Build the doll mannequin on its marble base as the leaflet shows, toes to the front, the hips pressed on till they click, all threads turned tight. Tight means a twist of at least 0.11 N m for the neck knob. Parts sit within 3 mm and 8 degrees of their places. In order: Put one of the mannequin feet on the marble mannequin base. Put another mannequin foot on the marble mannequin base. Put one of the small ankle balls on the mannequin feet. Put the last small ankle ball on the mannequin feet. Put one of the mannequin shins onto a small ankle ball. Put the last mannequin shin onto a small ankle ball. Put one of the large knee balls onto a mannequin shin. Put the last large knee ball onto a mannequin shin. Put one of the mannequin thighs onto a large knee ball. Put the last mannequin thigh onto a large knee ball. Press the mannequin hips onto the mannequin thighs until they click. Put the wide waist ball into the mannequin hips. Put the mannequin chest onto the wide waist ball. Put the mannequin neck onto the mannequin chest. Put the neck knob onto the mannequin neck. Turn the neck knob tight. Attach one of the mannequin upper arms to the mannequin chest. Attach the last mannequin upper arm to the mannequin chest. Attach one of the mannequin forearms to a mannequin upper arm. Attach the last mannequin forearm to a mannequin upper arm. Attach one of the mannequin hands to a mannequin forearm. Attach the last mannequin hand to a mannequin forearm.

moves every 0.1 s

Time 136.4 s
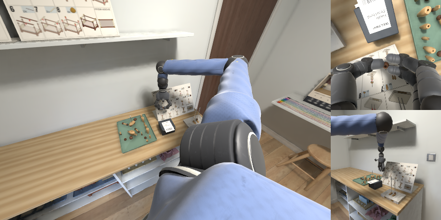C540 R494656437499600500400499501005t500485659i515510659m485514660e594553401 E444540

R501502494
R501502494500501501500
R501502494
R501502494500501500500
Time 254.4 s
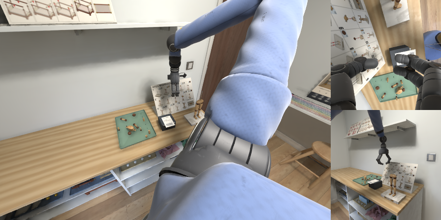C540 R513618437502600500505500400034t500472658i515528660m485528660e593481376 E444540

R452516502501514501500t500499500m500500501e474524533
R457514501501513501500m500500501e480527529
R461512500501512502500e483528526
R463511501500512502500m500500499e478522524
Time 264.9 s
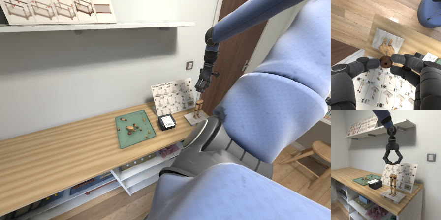C540 R569608434502600502427502432022t500476658i515520660m485521660e611465344 E444540

R500501499
hold
hold
hold
R500507498
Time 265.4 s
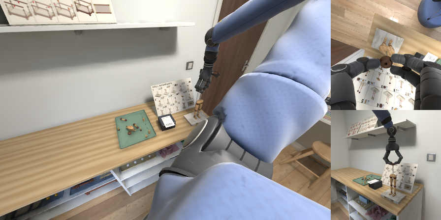C540 R569609434502600502427502432022t500476658i515520660m485521660e611466345 E444540

R499516498500500499500
R499522499
R500525499
R500527498
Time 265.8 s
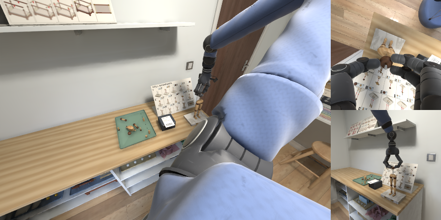C540 R569618434502600501427502432022t500476658i515520660m485521660e612470350 E444540

R500525498
R500520498
R500513498t500503499i500498500
R500506498t500501500i500499500m500499500
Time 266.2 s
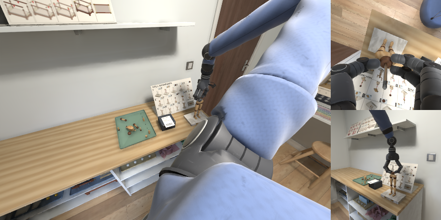C540 R569628434502600501427503432022t500476658i515520660m485521660e613475354 E444540

Rt500499500i500501500m500501500
Rt500497500i500502500m500502500
Rt500496500i500504500m500504500
Rt500495500i500506500m500505500
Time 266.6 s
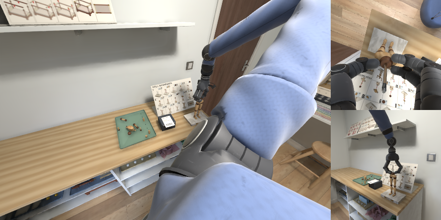C540 R569629434502600501427503432026t500474658i515522660m485522660e613476355 E444540

Ri500506500m500505500
R500498499m500504500
hold
Ri500501500
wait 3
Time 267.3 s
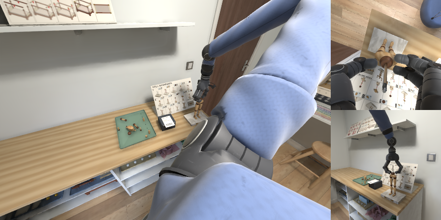C540 R569629434502600501427503432035t500470658i515528660m485528660e613476355 E444540

R500487499
R499473499
R499457498
R497448497
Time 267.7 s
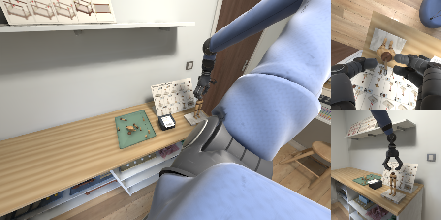C540 R569618434502600502427503432035t500470658i515528660m485528660e612470349 E444540

R483456495
R466473493
R453496491499499500500
R444513490499498501500e486511529
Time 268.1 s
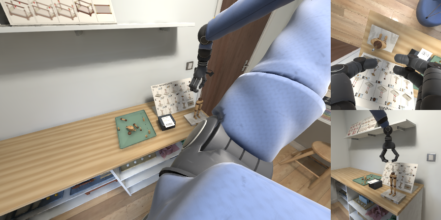C540 R559605432503600502427503432035t500470658i515528660m485528660e608465349 E444540

R442521489499498501500
R442521488500498501500t500497500i500504500m500504500
R442521487500498501500
R443521487500497501500m500503500
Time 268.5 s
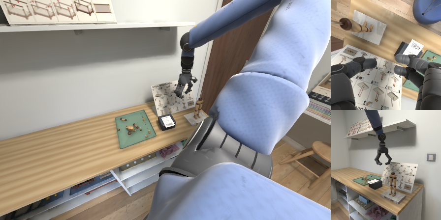C540 R530616426502600501429502430040t500468658i515530660m485531660e601472363 E444540

R443522488500497501500
R445522489500498501500e474524539
R449520489500498501500
R454517489500497501500
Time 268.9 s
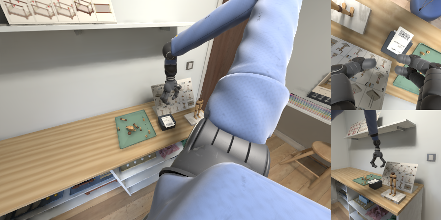C540 R506626422503600501432502427042t500467658i515532660m485532660e588481380 E444540

R458516489e481528530
R462514490500498502500e482528527
R463514492500498502500e479522524
R464513492500498501500e481528525
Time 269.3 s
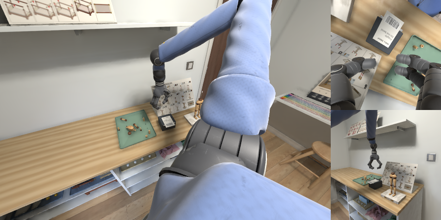C540 R489633418502600501434502425042t500467658i515532660m485532660e577490392 E444540

R466513492500498501500e485536525
R468512493e481525519
R468511493500499501500
R465511492500498501500
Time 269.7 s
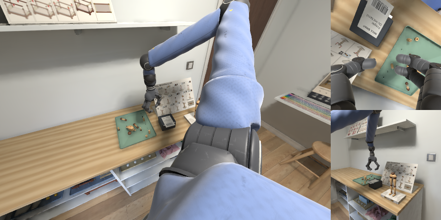C540 R474639415501600500436501423042t500467658i515532660m485532660e566498400 E444540

R463513491500498501500
R463514491500498501500
R459515491500498502500
R454517491500498502500
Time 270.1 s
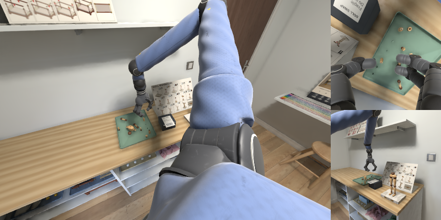C540 R457646412501600500438501421042t500467658i515532660m485532660e545496404 E444540

R450519490500498501500
R446521488500498501500
R445523488500498502500
R447524489
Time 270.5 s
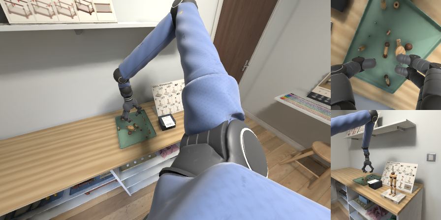C540 R434657407502600500440501420042t500467658i515532660m485532660e516499406 E444540

R457522491500499502500
R471518494
R484512496
hold
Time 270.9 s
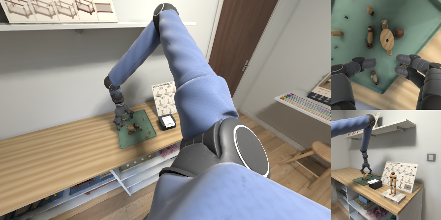C540 R420666404501600499441500419042t500467658i515532660m485532660e500504405 E444540

hold
hold
hold
R503492496500498500500
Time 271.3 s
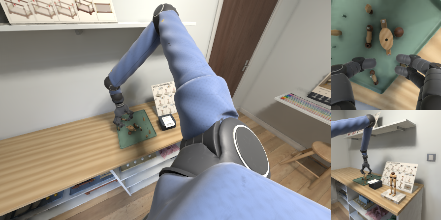C540 R419666404500600500441500419042t500467658i515532660m485532660e500504406 E444540

R508487493500495500500
R518489487501488500500
R526496482501483500500
R521504485500487500500
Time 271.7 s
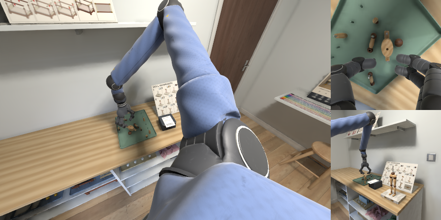C540 R427662400500600500455500410042t500467658i515532660m485532660e507500405 E444540

R512510491500493500500
R505508496
hold
hold
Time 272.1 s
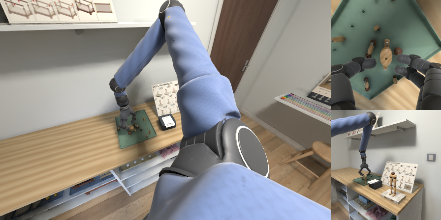C540 R430666398500600500461500408042t500467658i515532660m485532660e507501405 E444540

hold
hold
R501508498
R501517498
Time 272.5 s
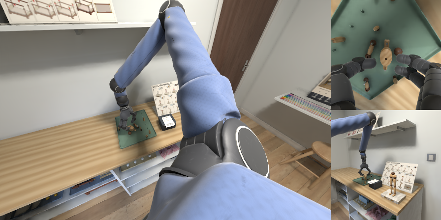C540 R430667398500600500461500408042t500467658i515532660m485532660e506502406 E444540

R500519499
R499514499500500500500
R501507498
R501501498
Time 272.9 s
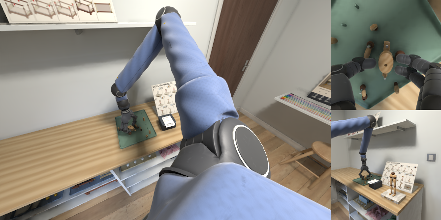C540 R430674397500600500461500408042t500467658i515532660m485532660e503506407 E444540

hold
Rt500506501i500496500m500496500
Rt500507501i500489500m500489500
Rt500506500
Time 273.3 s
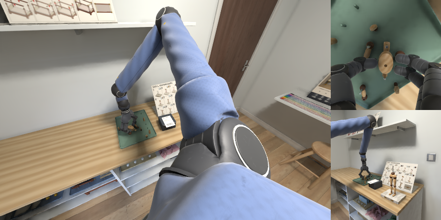C540 R430674397500600500461500408034t500471659i515528660m485528660e503507407 E444540

Ri500495500m500495500
Rt500499499i500500499m500500499
Rt500502497i500499498m500498498
Rt500505497i500496498m500496498
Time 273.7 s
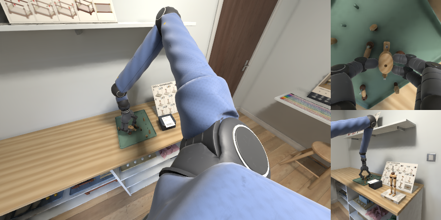C540 R430674397500600500461500408029t500472659i515524660m485524660e503507407 E444540

Rt500506497i500495498m500495498
Rt500507498i500494498m500493498
hold
Ri500494498
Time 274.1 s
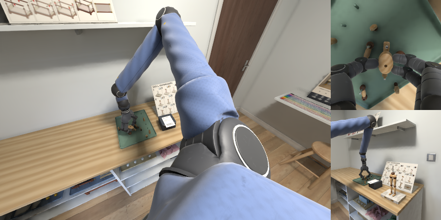C540 R430674397500600500461500408027t500473658i515523660m485523660e503507407 E444540

hold
hold
R505488500
R512476501500499500500
R526467504500497500500
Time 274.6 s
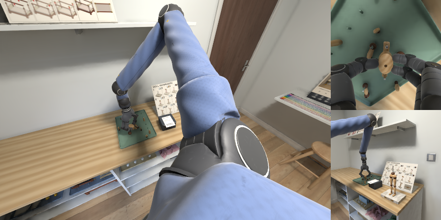C540 R433669398500600500462500408027t500473658i515523660m485523660e509503406 E444540

R539464507500495500500
R546466509500494500500
R547470509500493499500
R545475509500492498500
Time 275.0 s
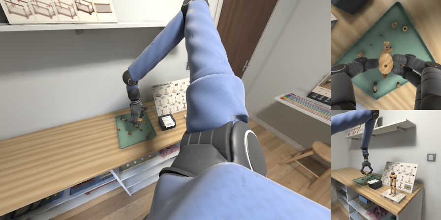C540 R451655402499600500470500405027t500473658i515523660m485523660e534496405 E444540

R542478509500492499500
R540479508500493499500
R538480507500494498500
R534482506500494498500e540504493
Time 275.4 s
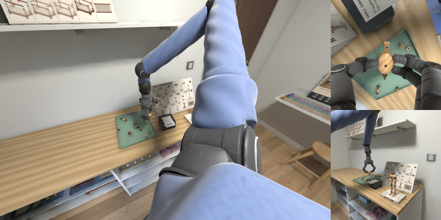C540 R468646406499600500481499402027t500473658i515523660m485523660e557494401 E444540

R532483506500493499500e544512494
R532484507501494499500e545518494
R530485506501494498500e539516493
R528485505500494498500
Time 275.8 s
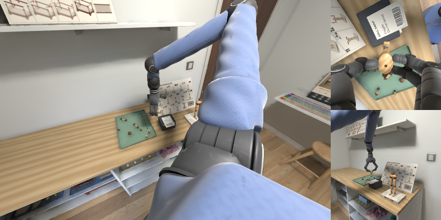C540 R482640409499600500491500400027t500473658i515523660m485523660e577501397 E444540

R528485505500494499500
R528485505500494499500
R529484505500494498500
R530484506501494499500
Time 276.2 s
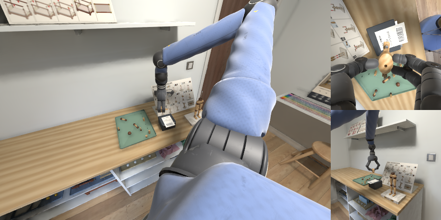C540 R494634412499600499500499400027t500473658i515523660m485523660e590499390 E444540

R530484506501494499500
R535482506500493499500
R540479508500491499500e521473470
R545476509500490499500
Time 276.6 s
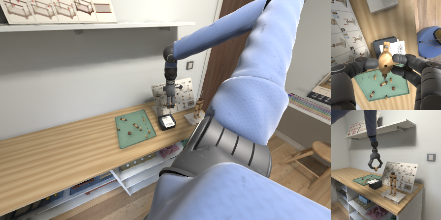C540 R509627415499600500512500401027t500473658i515523660m485523660e600490378 E444540

R550473509500490499500
R554472510500490499500
R556471511500490500500
R556472511500490500500
